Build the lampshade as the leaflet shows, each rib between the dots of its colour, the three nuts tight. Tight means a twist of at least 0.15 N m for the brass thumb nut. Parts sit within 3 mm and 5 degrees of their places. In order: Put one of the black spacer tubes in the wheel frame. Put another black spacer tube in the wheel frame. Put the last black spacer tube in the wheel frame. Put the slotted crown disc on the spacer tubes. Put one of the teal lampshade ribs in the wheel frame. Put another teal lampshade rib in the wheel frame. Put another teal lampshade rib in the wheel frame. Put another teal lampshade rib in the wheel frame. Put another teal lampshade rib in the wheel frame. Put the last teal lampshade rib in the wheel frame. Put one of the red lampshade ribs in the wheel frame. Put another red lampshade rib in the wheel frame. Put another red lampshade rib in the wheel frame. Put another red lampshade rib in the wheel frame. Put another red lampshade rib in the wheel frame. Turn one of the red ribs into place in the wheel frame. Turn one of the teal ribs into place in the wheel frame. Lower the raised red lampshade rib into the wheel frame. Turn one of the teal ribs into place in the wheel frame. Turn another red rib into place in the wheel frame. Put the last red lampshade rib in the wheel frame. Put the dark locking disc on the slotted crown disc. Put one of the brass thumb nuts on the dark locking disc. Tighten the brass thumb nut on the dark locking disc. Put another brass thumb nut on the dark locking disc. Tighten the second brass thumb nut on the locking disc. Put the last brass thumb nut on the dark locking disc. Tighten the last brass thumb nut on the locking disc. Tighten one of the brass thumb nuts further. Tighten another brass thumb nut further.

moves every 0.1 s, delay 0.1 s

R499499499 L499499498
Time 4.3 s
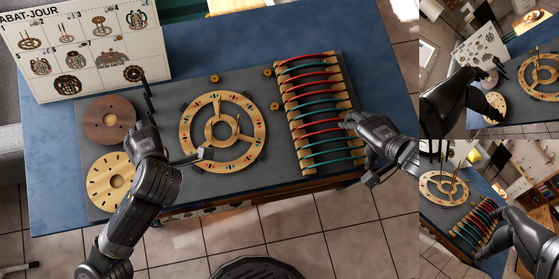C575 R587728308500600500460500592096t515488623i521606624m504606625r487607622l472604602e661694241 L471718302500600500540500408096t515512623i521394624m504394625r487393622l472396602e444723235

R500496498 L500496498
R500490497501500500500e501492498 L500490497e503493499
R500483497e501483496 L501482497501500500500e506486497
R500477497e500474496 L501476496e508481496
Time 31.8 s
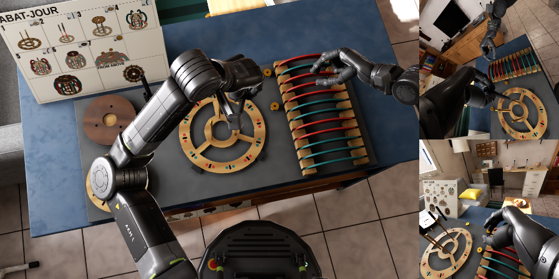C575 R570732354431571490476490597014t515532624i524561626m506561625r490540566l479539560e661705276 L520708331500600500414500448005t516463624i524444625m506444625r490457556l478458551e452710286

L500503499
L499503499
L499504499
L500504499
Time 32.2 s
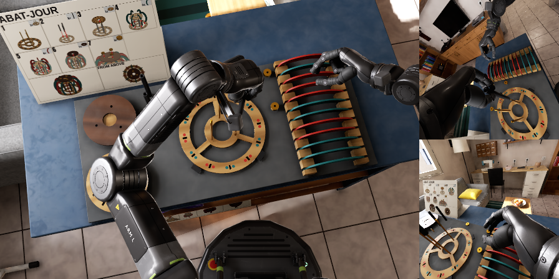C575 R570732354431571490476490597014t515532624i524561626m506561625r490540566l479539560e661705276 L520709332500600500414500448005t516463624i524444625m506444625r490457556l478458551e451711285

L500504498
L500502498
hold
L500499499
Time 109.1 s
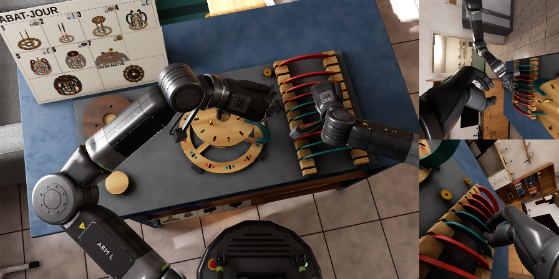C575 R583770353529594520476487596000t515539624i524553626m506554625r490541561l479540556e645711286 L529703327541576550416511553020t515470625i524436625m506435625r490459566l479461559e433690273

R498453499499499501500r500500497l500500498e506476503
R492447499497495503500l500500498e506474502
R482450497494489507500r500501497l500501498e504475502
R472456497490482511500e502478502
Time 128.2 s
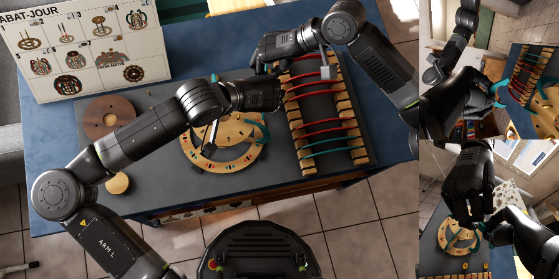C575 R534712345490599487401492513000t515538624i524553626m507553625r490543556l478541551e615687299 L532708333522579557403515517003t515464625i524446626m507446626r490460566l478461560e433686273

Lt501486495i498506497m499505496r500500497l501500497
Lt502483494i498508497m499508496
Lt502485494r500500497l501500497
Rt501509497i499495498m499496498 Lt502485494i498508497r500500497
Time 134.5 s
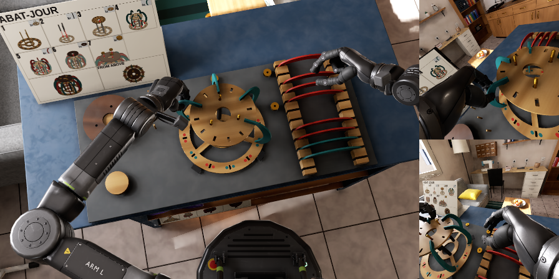C575 R570731354431571491477490597016t515531625i524562625m507562625r490540566l479539559e661705276 L482751344524597504470511405002t515463624i524446626m507445625r490457556l478458551e421697254

Lt500502500i500498500m501498500
Lt500502500i500498500m500498500
Lt500505500i500494500m500493500r500501501l500501501
Lt500505500i500493500m500493500r500501502l500500503
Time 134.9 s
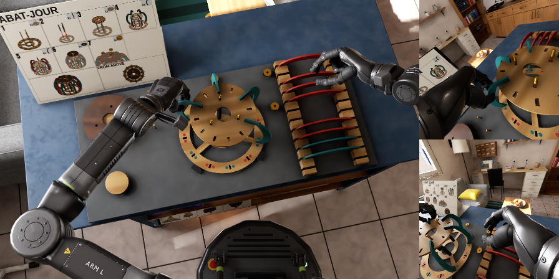C575 R570731354431571491477490597016t515531625i524562625m507562625r490540566l479539559e661705276 L482752344524597503470511405008t515466624i524442625m507442625r490457556l478458551e421697254

Lm500495500r500502506l500501504
Lr500501504l501502506
R502502496501500497500t500501500i500499500e502492500 L500494499m499499500r500501507
R505507488503501490500e506487497 L498484500r500501505l500500502
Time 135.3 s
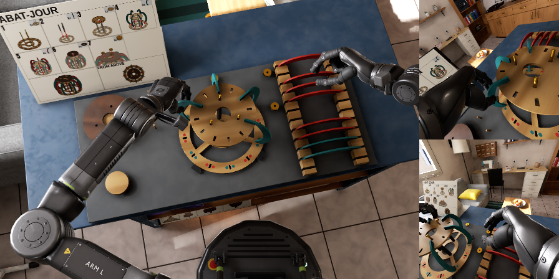C575 R570732354432572491476490597016t516531625i524562625m507562625r490540566l479539559e661704276 L482751344524597503470511405017t515469624i524437626m507437625r490459562l478460557e420697254

R510512478505502481500 L495470501r500501503l500500502
R514520468507503472500 L494457501r500500502
R517525463509504466500 L497450499501501500500t500502500i500499500m500499500
R517527462510504464500 L503447497502503501500l501501501
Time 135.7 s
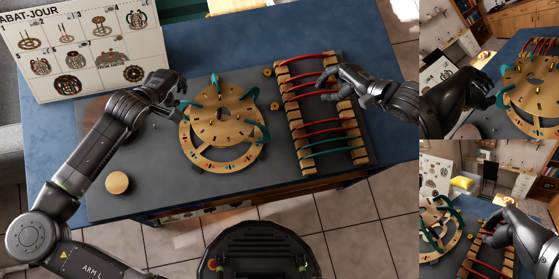C575 R576741343462592501477489597015t516532625i524561625m507562625r490540566l479539559e665698273 L480736345524597504470512405018t515470624i524437626m506436625r490460566l478460559e420693253

R517528462510504464500 L513450492504507503500t500501500
R516530462510504464500 L525456486507514506500e501486503
R515531465509504467500 L533463481509519508500
R513536470508503471500e478512518 L538466479511521508500
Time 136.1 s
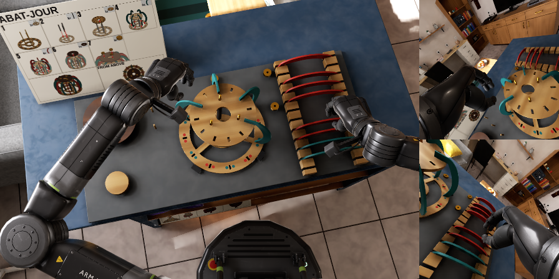C575 R584752330505599515477487596015t516532625i524561625m507562625r490540566l479539559e664698274 L487719341519598508456516412020t515471624i524436626m506436625r490460566l479461560e420689254

R509537479505502480500 L539468478511522508500
R504532490502501490500 L539469477512523509500
R502522497 L539468477512523509500
R501510499 L539468477511523508500
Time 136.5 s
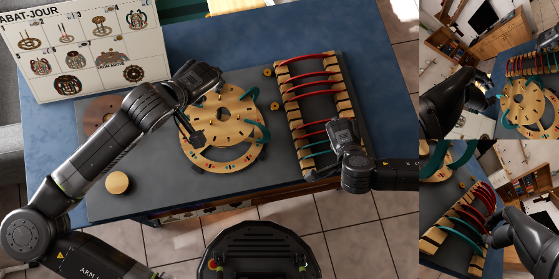C575 R588766323529594520476486596015t516532625i524561625m507562625r490540566l479539559e657706279 L504704331511597522425522437020t515471624i524436626m506436625r490460566l479461560e423684259

L539469477511522508500
L539469476512522509500
L538469476512522509500e517480519
L538469477511523508500
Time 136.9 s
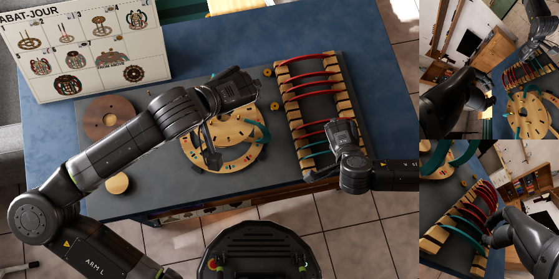C575 R588767323529594520476487596015t516532625i524561625m507562625r490540566l479539559e657706279 L520691322507593535407519468020t515471624i524436626m506436625r490460566l479461560e429678267

L534471479510521507500
L527477483508516506500
L517486489506510504500
L508493495503505502500
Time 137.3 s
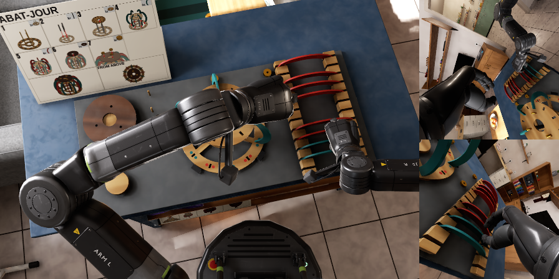C575 R588767323529594520476487596015t516532625i524561625m507562625r490540566l479539559e657706279 L532682316509589545401513494020t515471624i524436626m506436625r490460566l479461560e436672273

hold
hold
hold
hold
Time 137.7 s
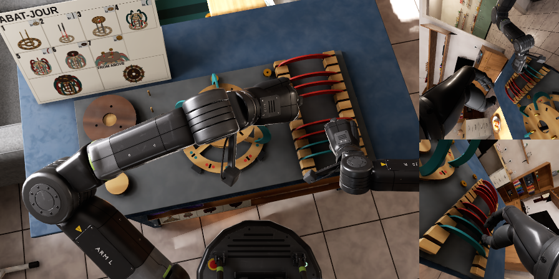C575 R588767323529594520476487596015t516532625i524561625m507562625r490540566l479539559e657706279 L532682316509589545401512495020t515471624i524436626m506436625r490460566l479461560e436671273

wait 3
R501506499
R502513500
R502517499
R501514500t499503500i500497500m499497500e498505500
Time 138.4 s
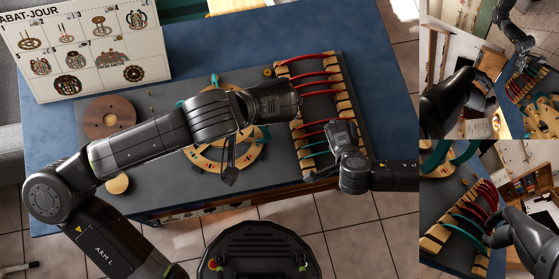C575 R588771323529594520476487596015t516532625i524561625m507562625r490540566l479539559e657709279 L532682316509589545401512495020t515471624i524436626m506436625r490460566l479461560e436671273

R500508499t499506500i500495500m499494500
R500502499i500495500
Rt500506500i500495500m500495500 L500500499
Rt500506500i500495500m500495500 L500500499
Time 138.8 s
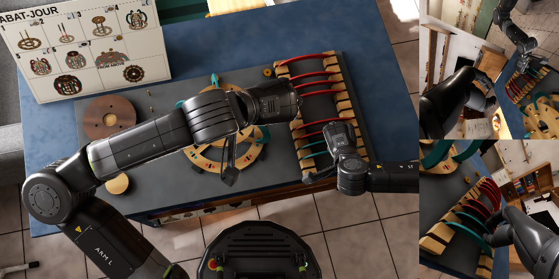C575 R588773324529594521476486596005t515537625i524556626m506557626r490540566l479539559e656709279 L532682315509589545401512495020t515471624i524436626m506436625r490460566l479461560e436671273

Rt500501500i500494500m500495500
Rt501506498i499497499m500498499
Rt502514495i498495497m500496497r500500498l500500498
Rt503520492i498493496m500494496r500500497
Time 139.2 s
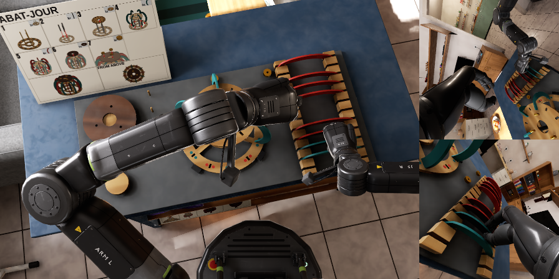C575 R588774323529594520476487596001t514538625i524554626m506554626r490540566l479539559e656709279 L532682316509589545401512495020t515471624i524436626m506436625r490460566l479461560e436671273

Ri498491496r500500497l501500497
R500497499t502518493i498490496m499491495r500500497
R499485499r500500497l501501498
R499471500r500500497l500500498
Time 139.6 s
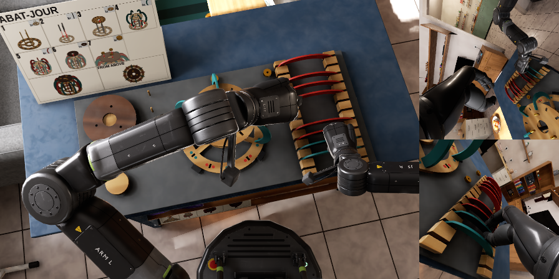C575 R588773323529594520476487596000t515540624i524555626m506555625r490540562l479539556e656708279 L532682316509589545401512495020t515471624i524436626m506436625r490460566l479461560e436671273

R498457500500499500500r500500497l500500498
R496448500499497500500e505471502
R488447502496490502500m500492496r500501498l500501498e503466502
R477451505494483504500
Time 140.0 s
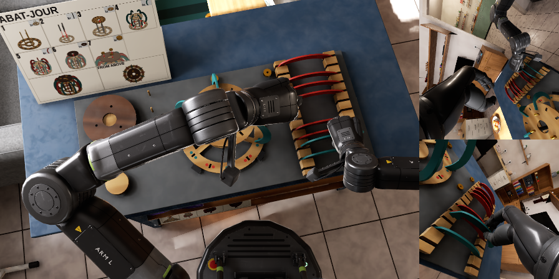C575 R587755324528594520473488595000t515540624i524554626m506555625r490540559l479540554e658697280 L532682316509589545401512495020t515471624i524436626m506436625r490460566l479461560e436671273

R467458507491476505500
R462462509489472506500m499491496r499501498l500501499
R458464510488469507500
R457465510488469507500
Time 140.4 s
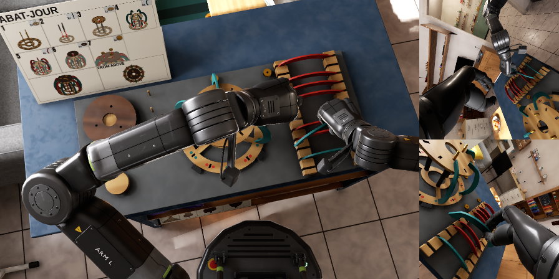C575 R572738327514598514442497581000t515540624i524554625m507555625r490541557l478541552e656688282 L532682316509589545401512495020t515471624i524436626m506436625r490460566l479461560e436671273

R457465511488469508500t503518493r500502499l500501499
R457465511488468508500
R456465511489468508500
R456466510489469508500
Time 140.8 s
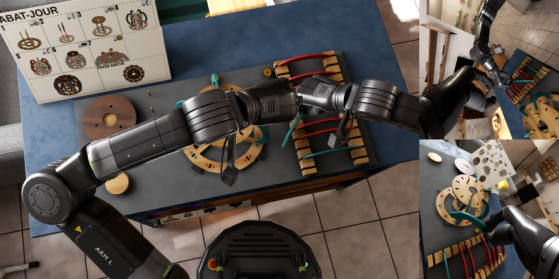C575 R554724331501600500412501547000t515540624i524554625m507555625r490543556l478542551e643685290 L532682316509589545401512495020t515471624i524436626m506436625r490460566l479461560e436671273

R457467510489470508500
R460469509489471507500
R465473507491474506500 L500511504
R473479506493480505500 L499528512
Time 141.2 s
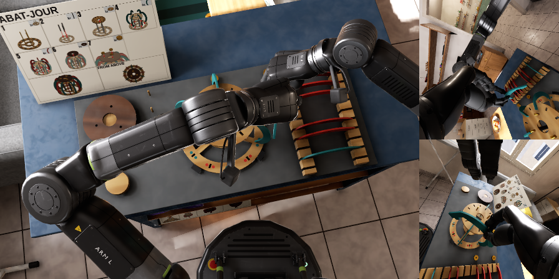C575 R536711335494598482400495506000t515540624i524554625m507555625r490543556l478542551e618685298 L532682316509589545401512495020t515471624i524436626m506436625r490460566l479461560e436672273

R484487503496488503500 L499528512
R495495501 L500512506
hold
hold
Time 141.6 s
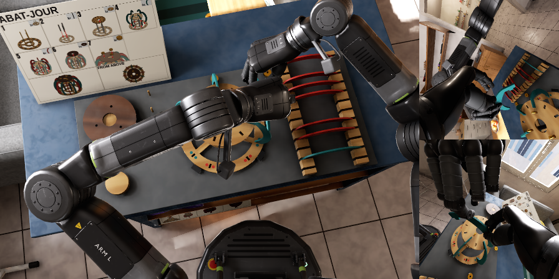C575 R529706336494597476401492491000t515540624i524554625m507555625r490543556l478542551e608683299 L531691320509589545401512495020t515471624i524436626m506436625r490460566l479461560e435676274

hold
hold
L500499499
hold
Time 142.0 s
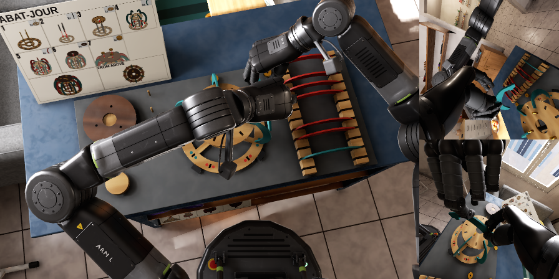C575 R530706336494597477401492492000t515540624i524554625m507555625r490543556l478542551e608683299 L531691320509589545401512495020t515471624i524436626m506436625r490460566l479461560e435676274

hold
hold
hold
R502498498 L503499498
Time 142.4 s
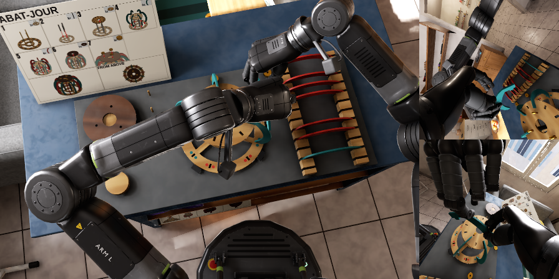C575 R530706336494597477401492492000t515540624i524554625m507555625r490543556l478542551e608683299 L531691320509589545401512495020t515471624i524436626m506436625r490460566l479461560e435676274

hold
hold
R502499499t504517493 L502499500
L501505502501499498500
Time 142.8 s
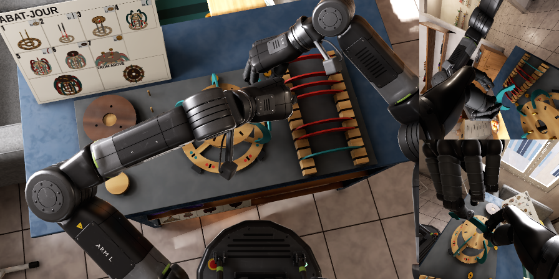C575 R530706336494597477401492492000t515540624i524554625m507555625r490543556l478542551e608683299 L532691320509589545401512495020t515471624i524436626m506436625r490460566l479461560e436676274

L500511504502498497500
L499515506501498498500
L500515506e498506499
L501515507e499505500
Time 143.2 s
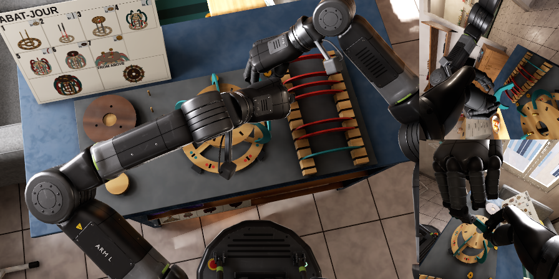C575 R530706336494597477401492492000t515540624i524554625m507555625r490543556l478542551e608683299 L531696322510588546401515493020t515471624i524436626m506436625r490460566l479461560e434680273

L501513506t500498500i500504500m500503500
L501508503t500496500i500506500m500505500
Lt500496500i500506500m500505500
L501499499t500496500i500506500m500505500
